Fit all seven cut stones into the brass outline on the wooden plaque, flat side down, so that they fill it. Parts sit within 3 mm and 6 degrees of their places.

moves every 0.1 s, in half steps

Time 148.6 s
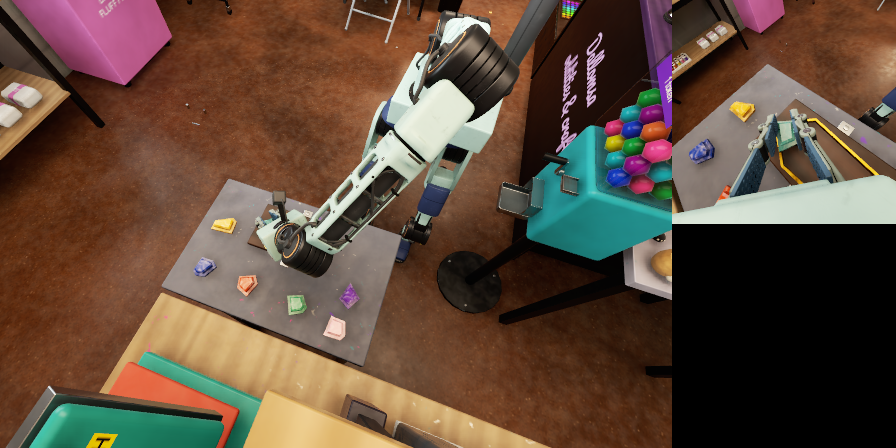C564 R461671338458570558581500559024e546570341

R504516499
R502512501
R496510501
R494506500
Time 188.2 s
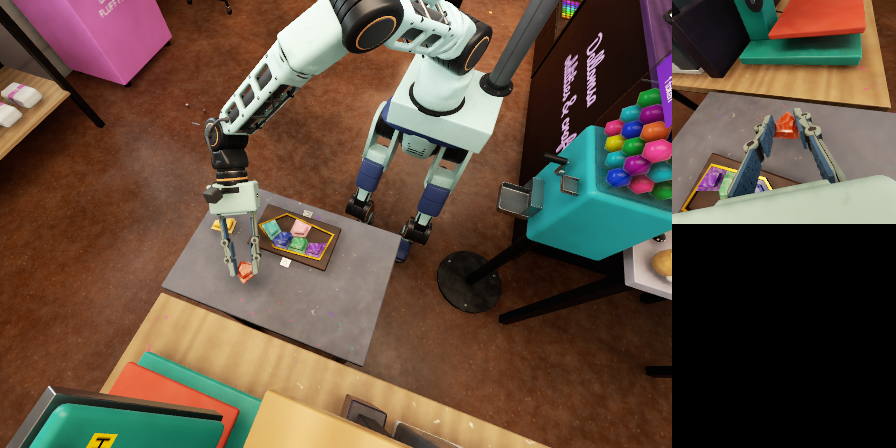C564 R452665308504561421400499495035e510563368

R528500541502560499500
R529502544502560499500
R529502544502560499500
R527502543502560499500
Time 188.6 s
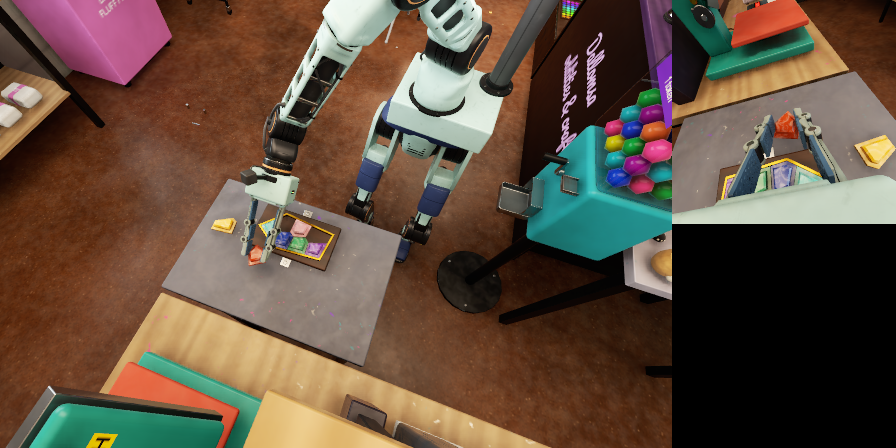C564 R458665317469562428408500540035e524548370

R525502543501562498500
R526500541500564500500
R524500540502564501500
R524500540502564501500
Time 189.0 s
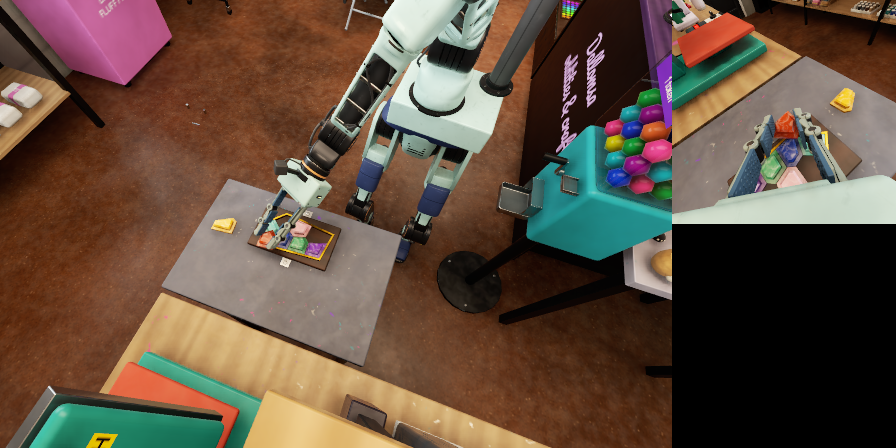C564 R464665327440562450436500577035e542543364

R522500540502562501500
R522500540501564502500
R521500537501564502500
R521502535499562502500
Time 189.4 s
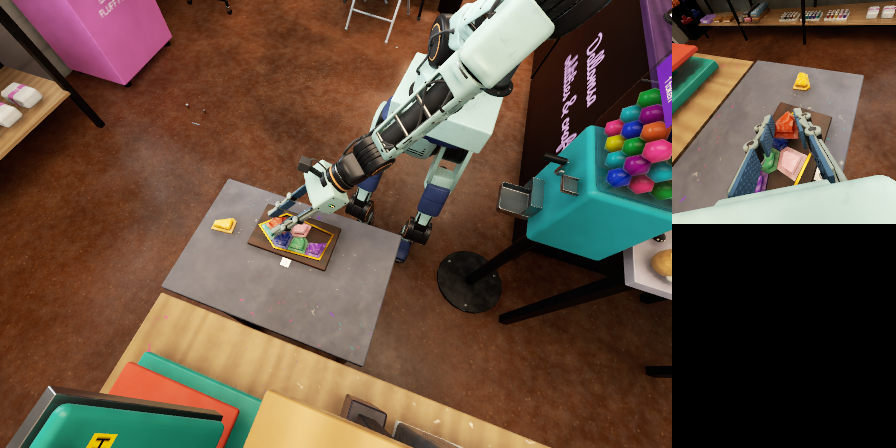C564 R469666336424563483478500598035e566547353

R519508528499554504500e662608430
R513512518499544504500e656640435
R507516504499528504500e606618456
R502518501501512504500
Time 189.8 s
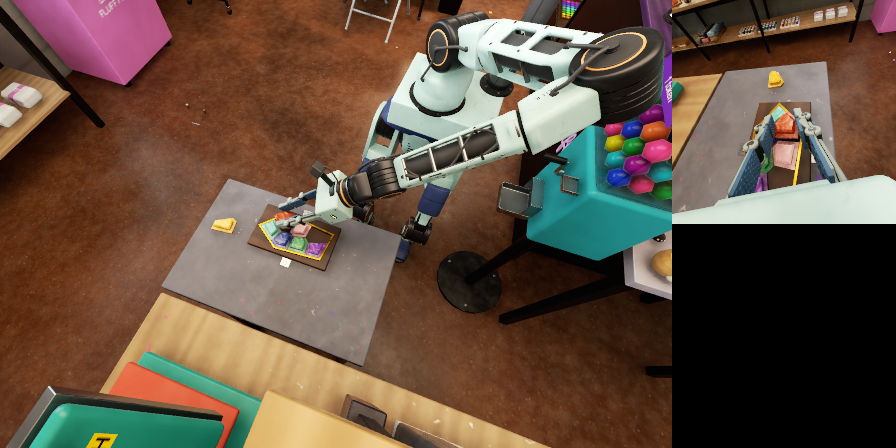C564 R473670340422562504506500600035e594569342

R498514501
R499506498
R499502498498500499500
hold
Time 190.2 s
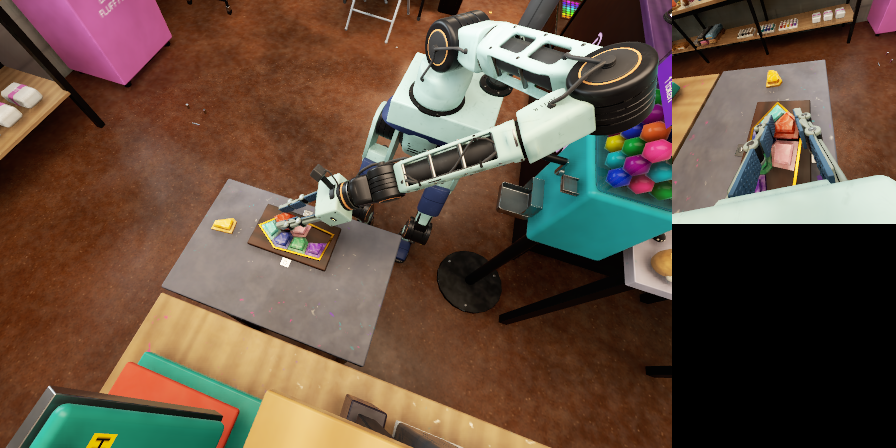C564 R472671340422562505507501600035e596573340

R500500500
hold
hold
R500506500
R500512500502500501500
